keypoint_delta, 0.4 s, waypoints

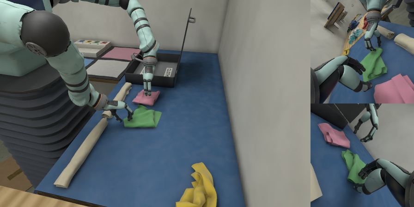R -130 496 587, 23 97 4, 96 -24 17, 23, tips 13 22 104, 18 57 105, 3 57 105. L -36 436 710, 0 100 -3, -3 3 100, 32, tips 13 -17 105, 18 -61 105, 3 -61 105. Base. Camera 527, 0 58 81, 100 0 0

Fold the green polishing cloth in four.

R499512499506500501506498501t500500500i500500500m500500500 L525489509504500495493500504t500500500i500501500m500500500 B500500500
